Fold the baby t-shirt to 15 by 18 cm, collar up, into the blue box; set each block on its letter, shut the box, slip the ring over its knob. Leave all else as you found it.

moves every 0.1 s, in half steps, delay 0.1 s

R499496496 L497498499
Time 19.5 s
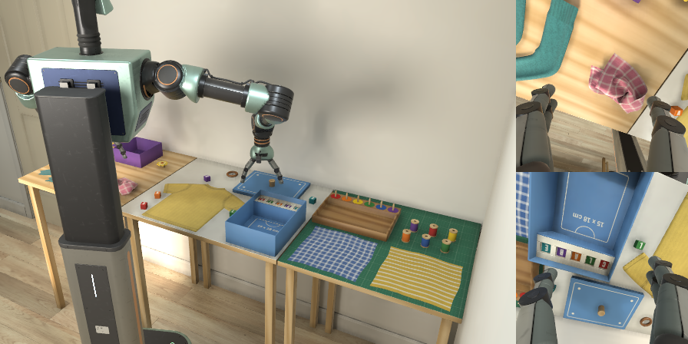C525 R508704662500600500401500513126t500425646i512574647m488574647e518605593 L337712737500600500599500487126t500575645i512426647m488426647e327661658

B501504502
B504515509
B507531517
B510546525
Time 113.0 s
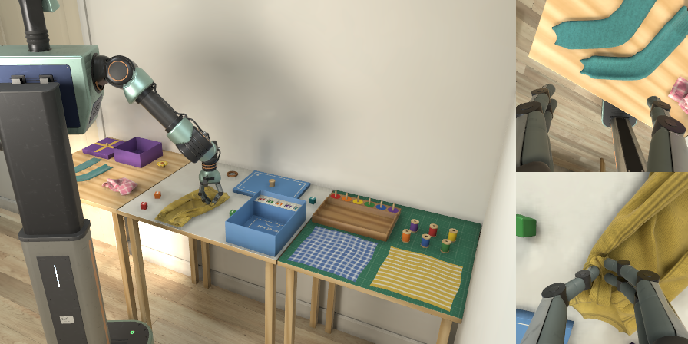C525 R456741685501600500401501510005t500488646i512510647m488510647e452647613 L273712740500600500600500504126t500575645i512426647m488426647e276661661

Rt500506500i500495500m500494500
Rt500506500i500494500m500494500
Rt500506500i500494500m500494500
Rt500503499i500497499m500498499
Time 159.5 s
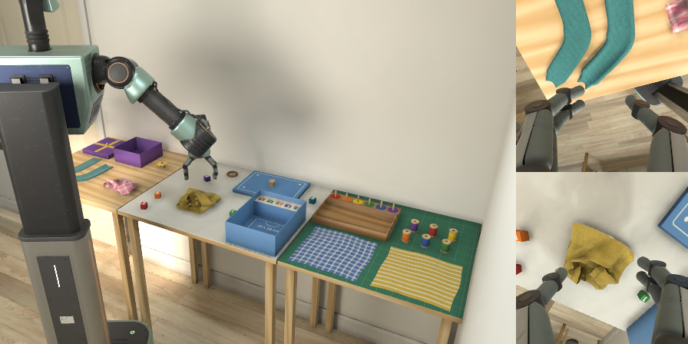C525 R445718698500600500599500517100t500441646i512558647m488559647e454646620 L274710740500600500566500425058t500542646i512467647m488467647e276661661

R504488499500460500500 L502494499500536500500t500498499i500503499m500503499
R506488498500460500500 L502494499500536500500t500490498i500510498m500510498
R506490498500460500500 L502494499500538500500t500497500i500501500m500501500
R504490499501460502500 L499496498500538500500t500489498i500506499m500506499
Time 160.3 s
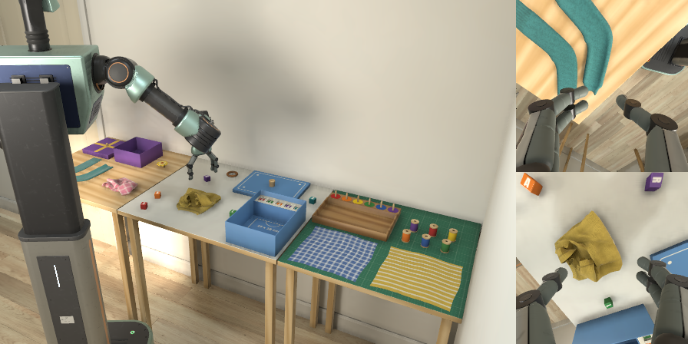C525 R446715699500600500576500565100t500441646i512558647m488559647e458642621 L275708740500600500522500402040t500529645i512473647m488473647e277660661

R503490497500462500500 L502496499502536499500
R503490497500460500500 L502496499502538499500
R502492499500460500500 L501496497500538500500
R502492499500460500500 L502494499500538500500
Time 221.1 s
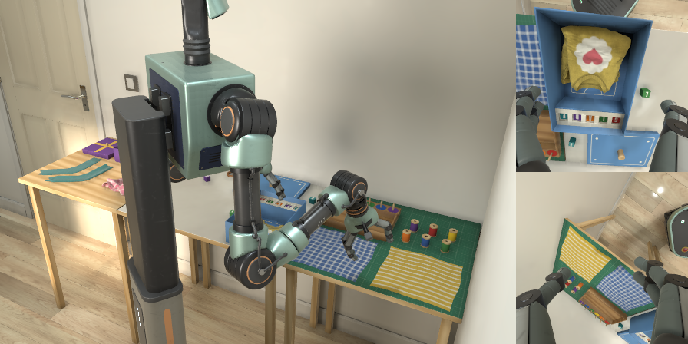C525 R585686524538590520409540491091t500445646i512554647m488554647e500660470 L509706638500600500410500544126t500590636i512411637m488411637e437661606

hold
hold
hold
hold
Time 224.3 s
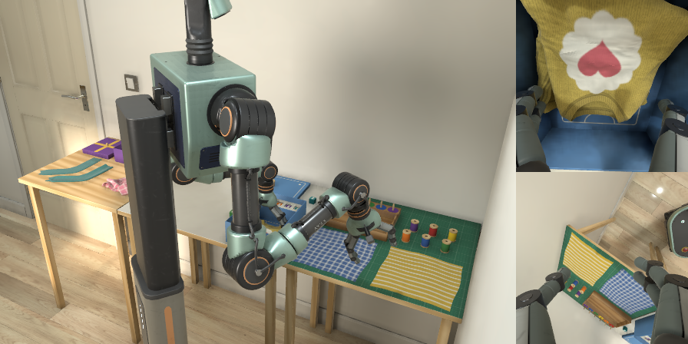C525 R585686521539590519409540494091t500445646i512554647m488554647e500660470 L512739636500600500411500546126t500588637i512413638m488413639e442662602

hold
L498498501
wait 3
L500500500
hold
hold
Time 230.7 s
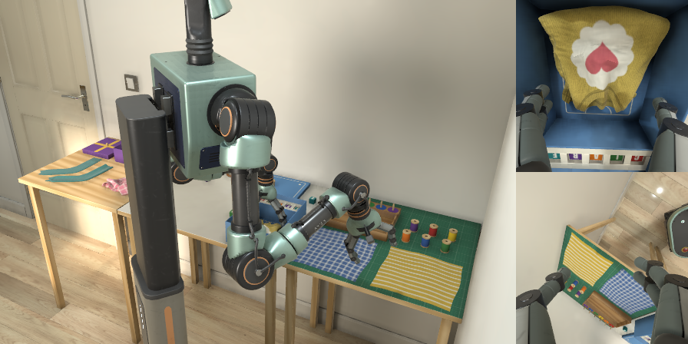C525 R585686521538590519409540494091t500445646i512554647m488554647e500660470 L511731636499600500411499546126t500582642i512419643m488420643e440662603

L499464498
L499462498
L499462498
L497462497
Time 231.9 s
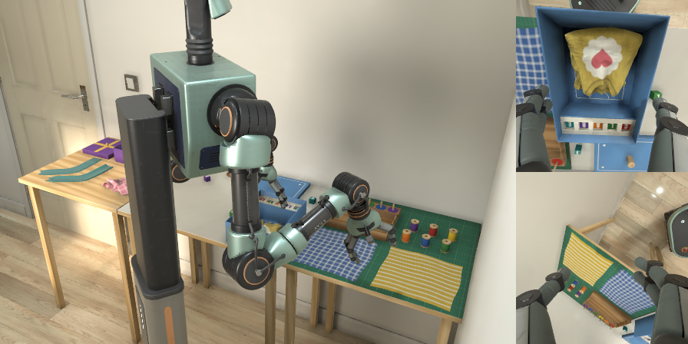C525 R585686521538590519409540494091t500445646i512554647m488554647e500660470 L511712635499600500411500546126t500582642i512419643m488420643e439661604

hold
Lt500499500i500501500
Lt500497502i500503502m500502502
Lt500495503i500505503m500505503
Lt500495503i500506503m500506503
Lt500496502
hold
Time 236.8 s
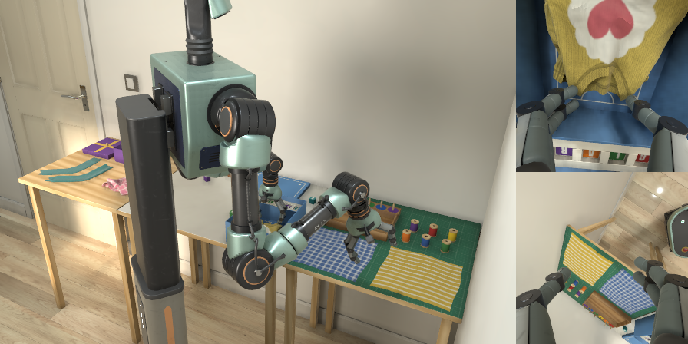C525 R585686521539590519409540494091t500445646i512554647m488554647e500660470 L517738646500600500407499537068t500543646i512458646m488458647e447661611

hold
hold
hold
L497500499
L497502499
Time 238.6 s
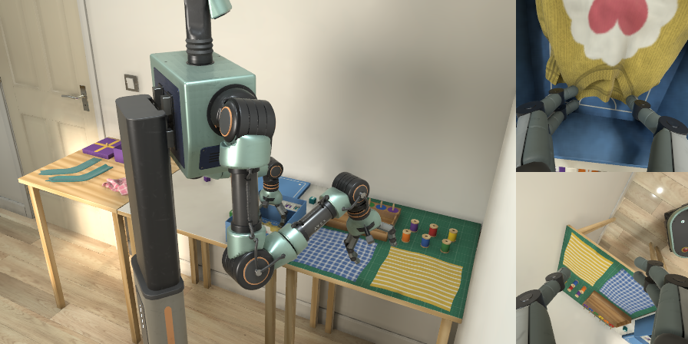C525 R585686521539590519409540494091t500445646i512554647m488554647e499660470 L517743647500600500406500535068t500543646i512459646m488458647e450661611

Li500499501
Li500499500
hold
Li500498500
Lt500507500i500490500m500492500
L500500500502498499500t500511500i500485500m500489500
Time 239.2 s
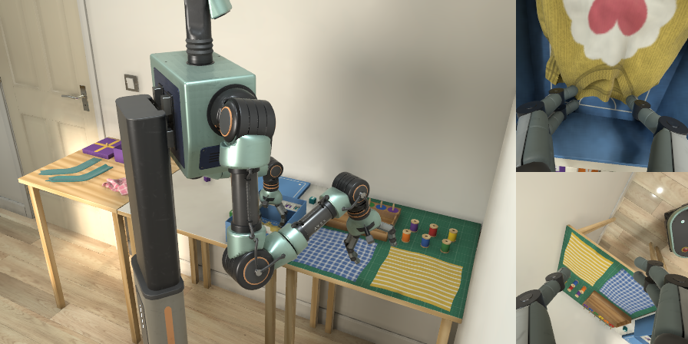C525 R585686521539590519409540494091t500445646i512554647m488554647e500660470 L517743647500600500406500535069t500544646i512458647m488458647e450661611

L504500499t500509500i500485500
L505500496i500489499
L505500496500500500500i500493499
L504498499i500496499
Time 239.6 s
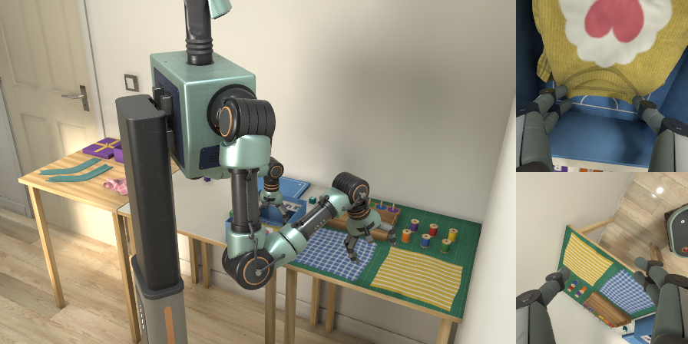C525 R585686521539590519409540494091t500445646i512554647m488554647e500660470 L518743646500600500406500534091t500553646i512443647m488448647e450661610

L504498499i500498500
L506498498i500501500
Li500501500
Lt500495500i500505501m500503500
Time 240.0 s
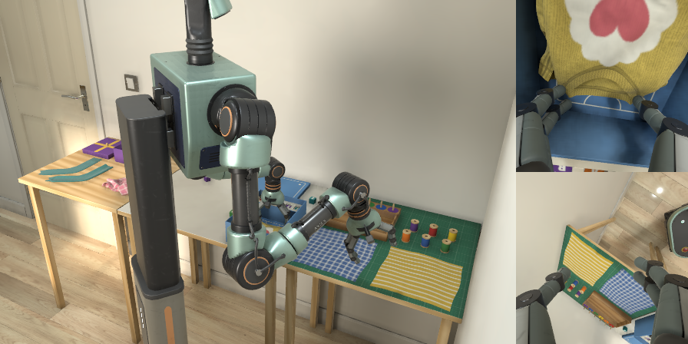C525 R585686521539590519409540494091t500445646i512554647m488554647e500660470 L519743646500600500406500534092t500554646i512441646m488448647e452661610

Lt500490500i500508501m500507500
Lt500486500i500511501m500510500
Lt500491500
Lt500497500i500504500m500504500
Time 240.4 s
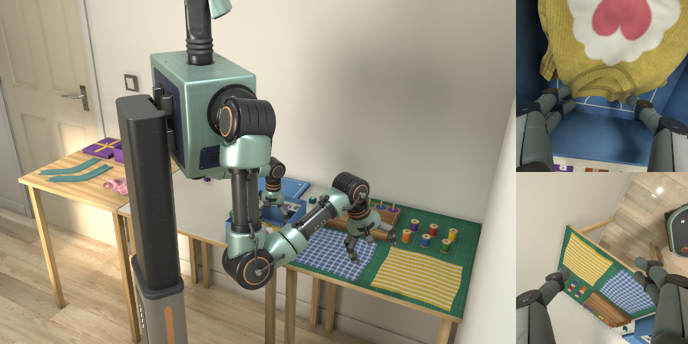C525 R585686521539590519409540494091t500445646i512554647m488554647e499660470 L519743646500600500406500534074t500543646i512450647m488455647e452661610

Lt500501500
Lt500502500
Lt500499500i500503500m500503500
Lm500502500
L497498499t500499500
L496498499m500501500
hold
L496498501
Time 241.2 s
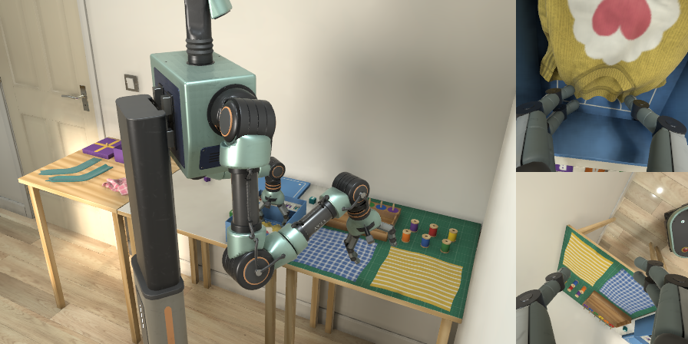C525 R585686521539590518409540494091t500445646i512554647m488554647e499660470 L519743646500600500406500534068t500541646i512454647m488459647e451661610

hold
L496496501
hold
L496494499
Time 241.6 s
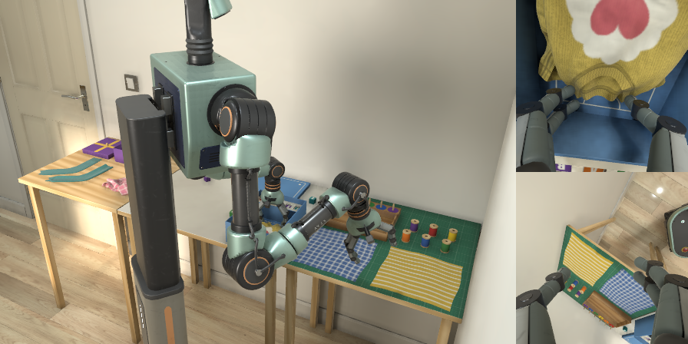C525 R585686521539590519409540494091t500445646i512554647m488554647e499660470 L519743646500600500406500534068t500541646i512454647m488459647e451661610

L496490499
L496486501
L496482501
L496474499
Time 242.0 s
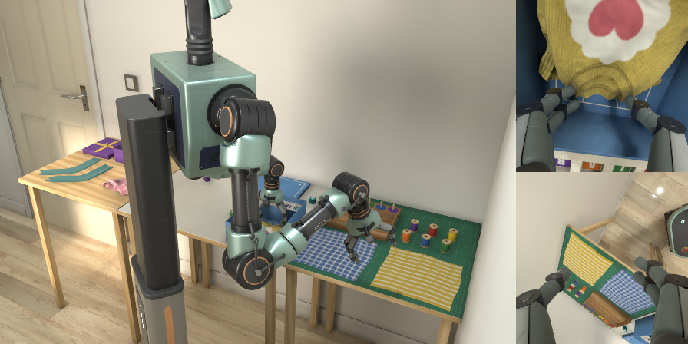C525 R585686521539590519409540494091t500445646i512554647m488554647e499660470 L518741646500600500406500534068t500541646i512454647m488459647e450661610

L495466498t500504500i500501500m500496500
L495460498t500513500i500493500m500488500
L493464498t500512500m500488500
hold
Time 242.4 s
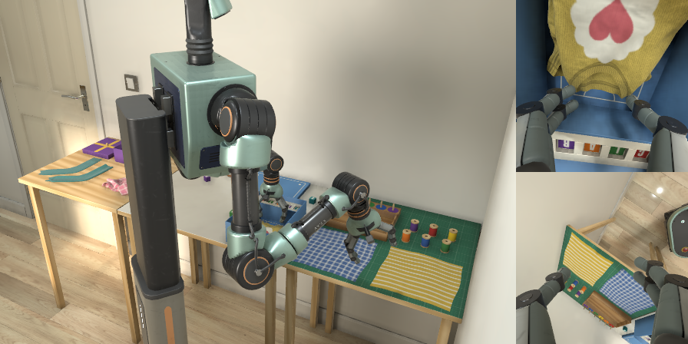C525 R585686521538590518409540494091t500445646i512554647m488554647e499660470 L517735646500600501406500534075t500546646i512453647m488455647e447661611

hold
L498498501
hold
hold
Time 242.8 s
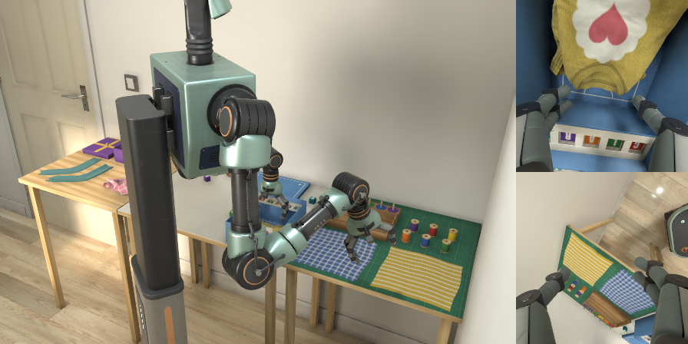C525 R585686521539590518409540494091t500445646i512554647m488554647e500660470 L517733646500600500406500534089t500554646i512448647m488447647e447661611

L497494497t500508500i500491500m500492500
L496486495500502500500t500517500i500485500m500483500
L495474491500504500500t500516501i500485501m500485501
L493466487500504500500t500510500i500489500m500490500
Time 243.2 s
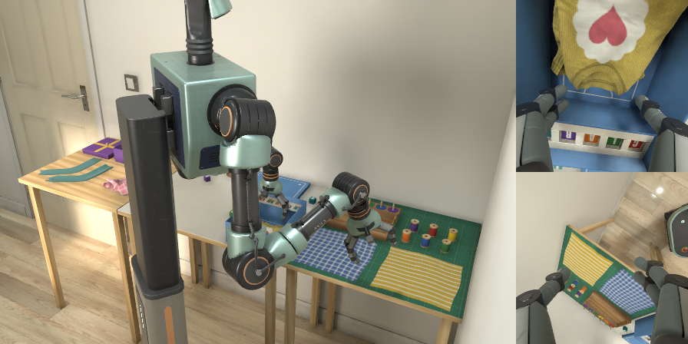C525 R585686521539590519409540494091t500445646i512554647m488554647e500660470 L517731646500600500406500535106t500562646i512440647m488439647e446661611

L492462484500504500500t500505500i500492499m500493499
L490462482500506500500t500505499
L490464482500506500500t500503499
L489466481498506501500m500499500
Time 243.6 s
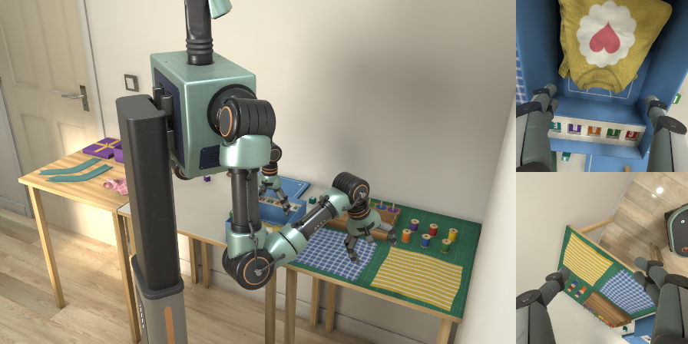C525 R585686521539590518409540494091t500445646i512554647m488554647e499660470 L516724643500600501407500538126t500574646i512427647m488427647e443661609

L489466476498506501500
L487466475500506500500
L486468473500506500500
L486470471500508500500
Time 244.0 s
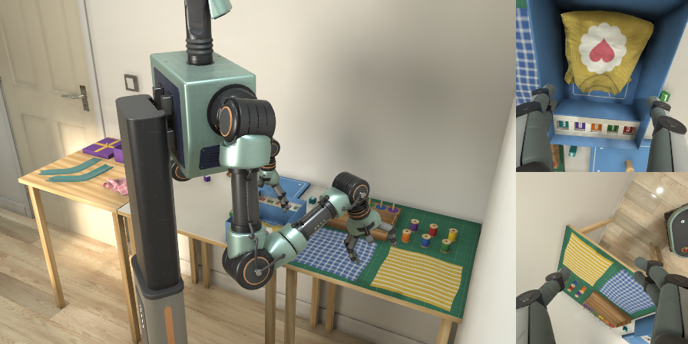C525 R585686521538590518409540494091t500445646i512554647m488554647e500660470 L513717639500600500409500542126t500575645i512426647m488426646e440661607

L486474473
L489480481500504500500
L493486487
L495494493
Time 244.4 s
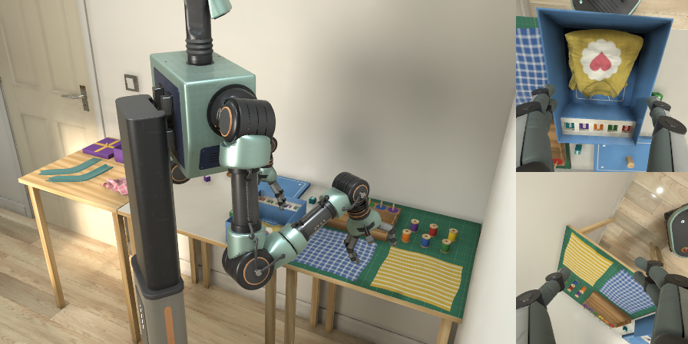C525 R585686521539590519409540494091t500445646i512554647m488554647e500660470 L511712634500600500411500545126t500575645i512426647m488426647e438661602

hold
hold
hold
Lt500502499i500498499m500498499
Lt500510494i500490495m500490495
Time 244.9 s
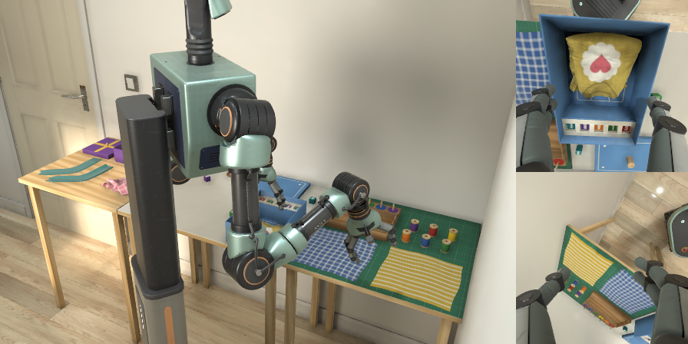C525 R585686521538590519409540494091t500445646i512554647m488554647e500660470 L511711633500600500411500546126t500575645i512426647m488426647e438661602

Lt500519488i500480489m500480489
Lt500523483i500476485m500476485
Lt500518485i500481486m500481486
Lt500510491
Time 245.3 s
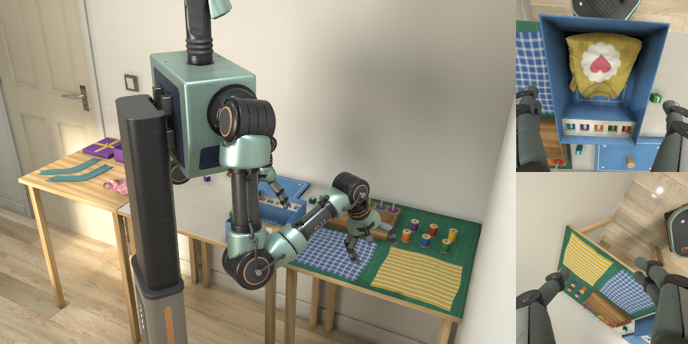C525 R585686521538590519409540494091t500445646i512554647m488554647e500660470 L511711633500600500411500546126t500595632i512405635m488405635e438661602

hold
hold
Lt500499501i500501501m500501501
L496502495t500491508i500510506m500510506
L492506488t500488510i500513508m500513508
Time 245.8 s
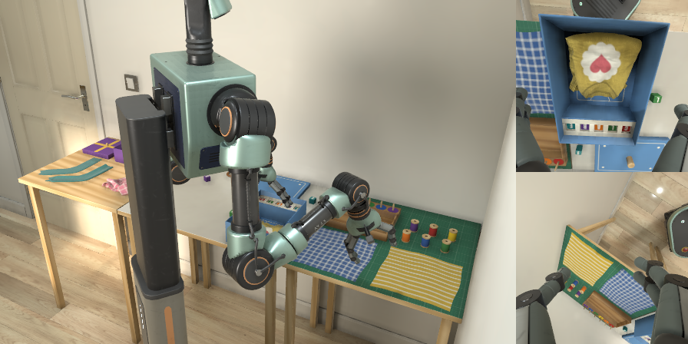C525 R585686521539590519409540494091t500445646i512554647m488554647e500660470 L511712633500600500411500546126t500601627i512400630m488400630e438661602

L487510481t500497503i500501500m500501500
L485510476t500494504i500504502m500504502
L486512473t500496503i500504503m500504503
L487512475i500504503m500505503
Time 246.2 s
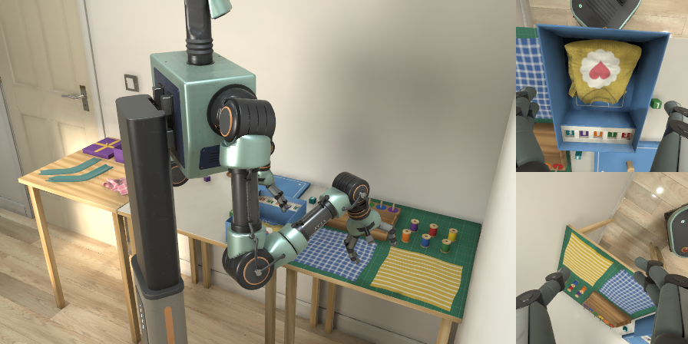C525 R585686521539590518409540494091t500445646i512554647m488554647e500660470 L508714629500600500411500546126t500592634i512409635m488408635e436661598

L485512476t500499501i500502501
L485512476t500490506i500509505m500509505
L484514474t500499500i500501501m500499500
L485514476t500501500m500499500
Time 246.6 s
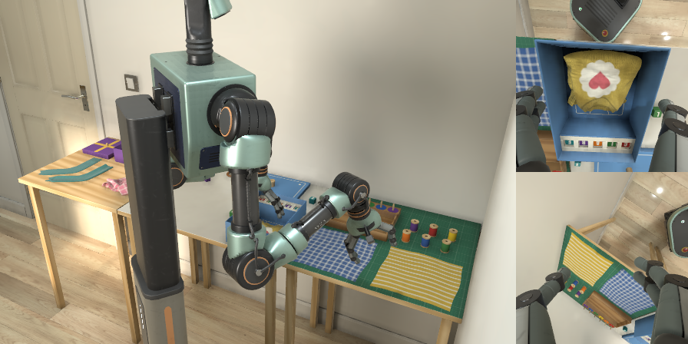C525 R585686521538590518409540494091t500445646i512554647m488554647e500660470 L506717624500600500411500546126t500585639i512415640m488415639e434661591

L488510477t500504498i500497498
L490506484
L495504491
hold
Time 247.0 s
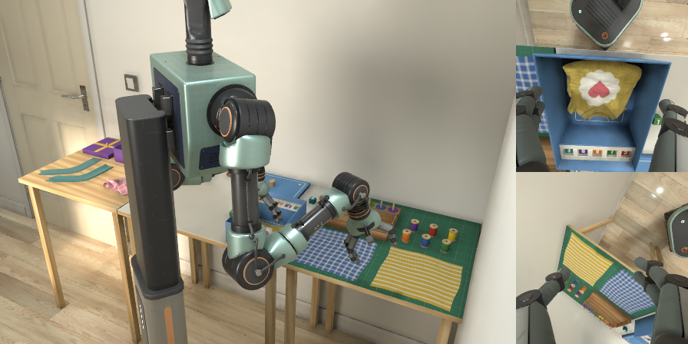C525 R585686521539590519409540494091t500445646i512554647m488554647e500660470 L504719620500600500411500546126t500588637i512413638m488413638e432660585

hold
hold
hold
L497504499
L497512499
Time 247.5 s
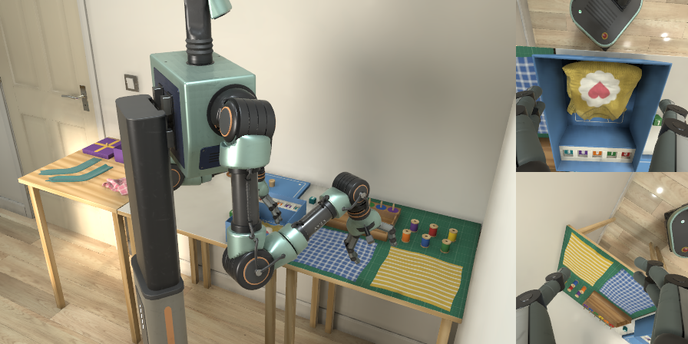C525 R585686521538590519409540494091t500445646i512554647m488554647e500660470 L504719620500600500411500546126t500588637i512413638m488413638e432660585

L497522499
L497528499
L497530499
L497530499
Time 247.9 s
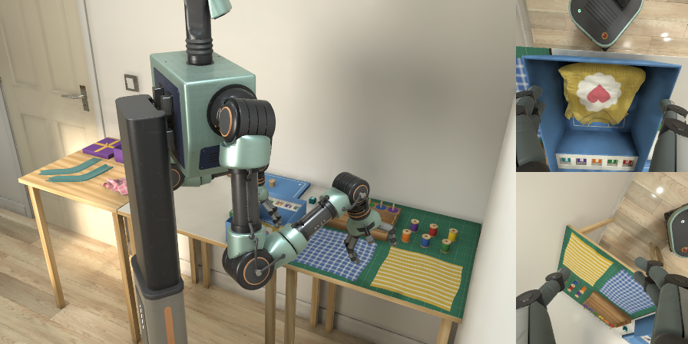C525 R585686521538590519409540494091t500445646i512554647m488554647e500660470 L504724620500600500411500546126t500588637i512413638m488413638e432660585

L497530499
L497530499
L497530497
L497532497
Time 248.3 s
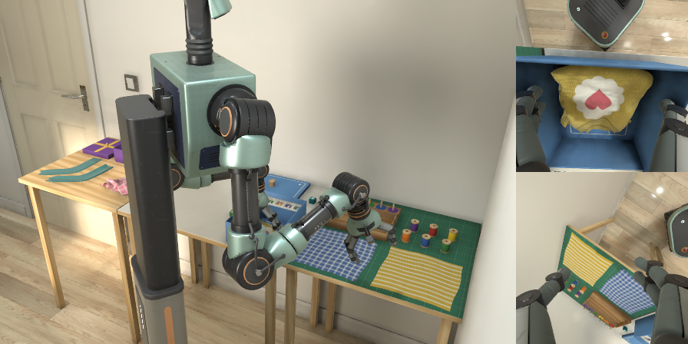C525 R585686521538590519409540494091t500445646i512554647m488554647e500660470 L504731619500600500411500546126t500588637i512413638m488413638e433660585

L497532499
L497530499
L497524499
L497516499
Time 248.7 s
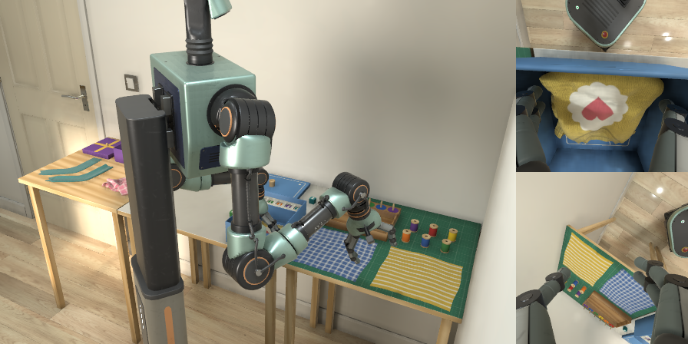C525 R585686521538590519409540494091t500445646i512554647m488554647e500660470 L503737619500600500411500546126t500588637i512413638m488413638e433660586

L497508499
hold
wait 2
L498502501
L498506501
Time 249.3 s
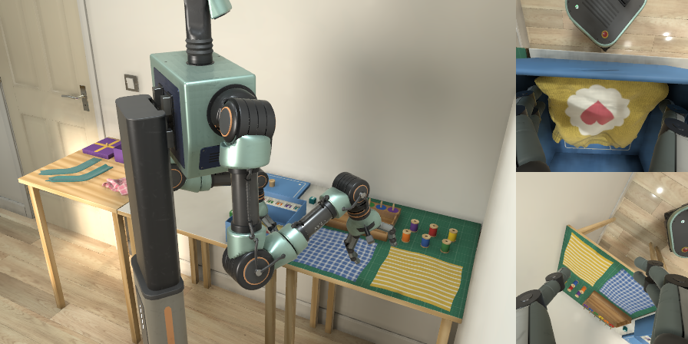C525 R585686521538590519409540494091t500445646i512554647m488554647e500660470 L503739619500600500411500546126t500588637i512413638m488413638e434660586

L498510501
L497510499
L497510499
L498510501
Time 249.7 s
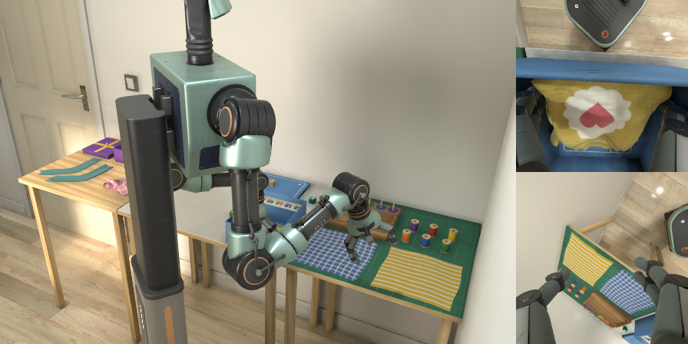C525 R585686521538590519409540494091t500445646i512554647m488554647e500660470 L503741619500600500411500546126t500588637i512413638m488413638e434660586

L498510501
L497508499
L497508499
L497510499
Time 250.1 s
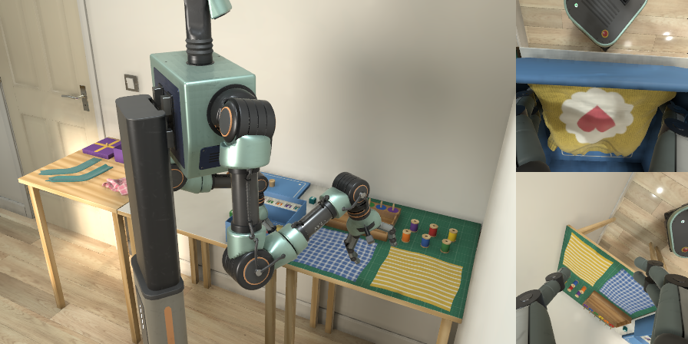C525 R585686521538590519409540494091t500445646i512554647m488554647e500660470 L503743619500600500411500546126t500588637i512413638m488412638e435661587

L498506501
hold
Lt500501499
hold
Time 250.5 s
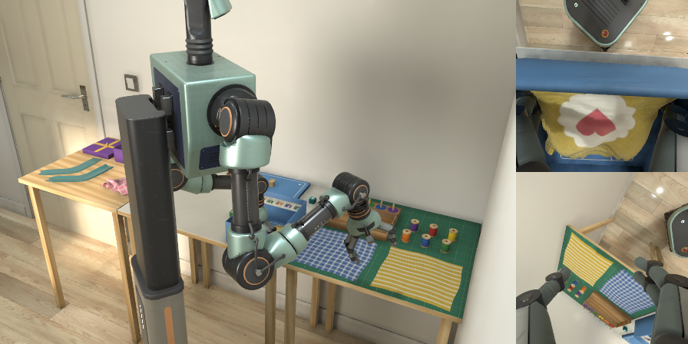C525 R585686521538590519409540494091t500445646i512554647m488554647e500660470 L503744619500600500411500546126t500588637i512413638m488412638e435661587

Lt500495503i500503502m500505503
L497496499t500489507i500511507m500513508
L499492498t500489507i500511507m500513508
L499490498t500491505i500510506m500505503
L497492499t500498501i500504502m500506503
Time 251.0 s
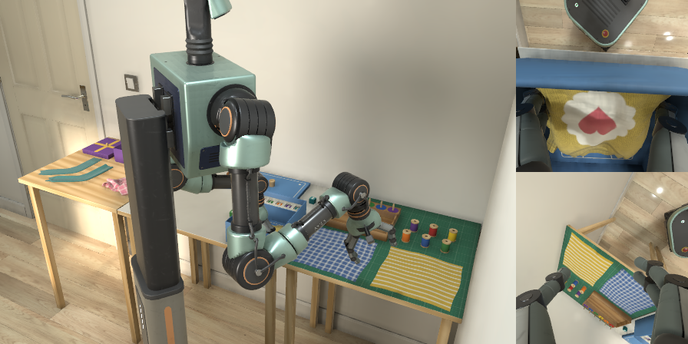C525 R585686521539590519409540494091t500445646i512554647m488554647e500660470 L503743619500600500411500546126t500579643i512421644m488422644e435661587

L498492501t500499501i500504502
L500492500
L500494500t500501499i500499499m500501500
Lt500490504i500508503m500509503
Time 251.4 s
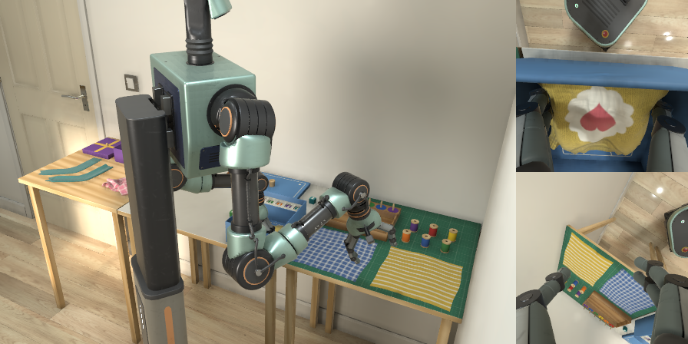C525 R585686521538590519409540494091t500445646i512554647m488554647e500660470 L503742619500600500411500546126t500577645i512425646m488426646e435660586

L498496501t500481506i500515505m500516504
Lt500485505i500512504m500513503
Lt500494502i500505502m500505501
L497500499t500502499i500499499m500499499
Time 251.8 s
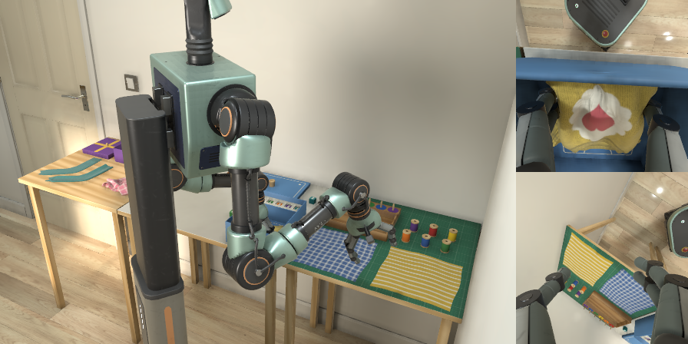C525 R585686521538590519409540494091t500445646i512554647m488554647e500660470 L504742619500600500411500546108t500562650i512436650m488439650e435660586

Lt500505498i500497499m500496499
Lt500505497i500496498m500496498
Lt500504498
Lt500506498i500494498m500494498
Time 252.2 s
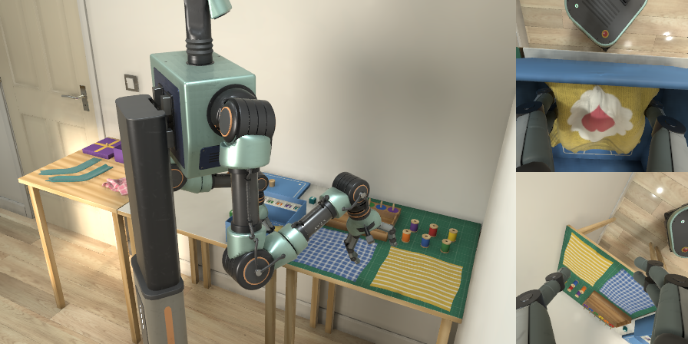C525 R585686521538590519409540494091t500445646i512554647m488554647e500660470 L503742619500600500411500546116t500567647i512433648m488435648e435660586

Lt500513495i500488495m500487495
Lt500517492i500484492m500482492
Lt500514493i500486493m500485493
hold
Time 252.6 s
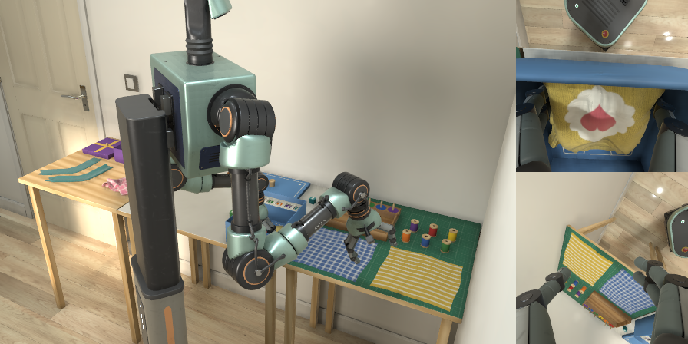C525 R585686521538590519409540494091t500445646i512554647m488554647e500660470 L503742619500600500411500546126t500582641i512420642m488421642e435660586

hold
hold
hold
hold
hold
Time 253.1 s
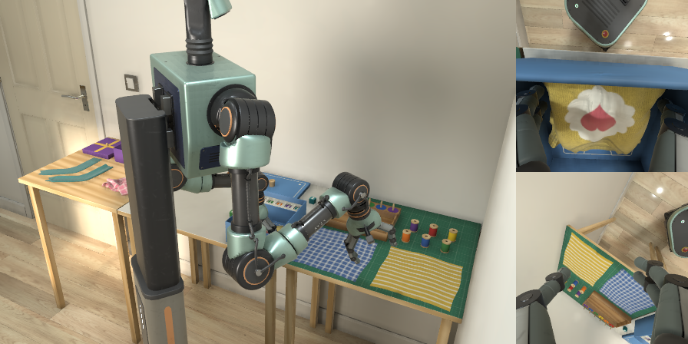C525 R585686521538590519409540494091t500445646i512554647m488554647e500660470 L504742619500600500411500546126t500587638i512414640m488415639e435660586

L498498501
L498496501
hold
L497494499
L497488499
L497480499
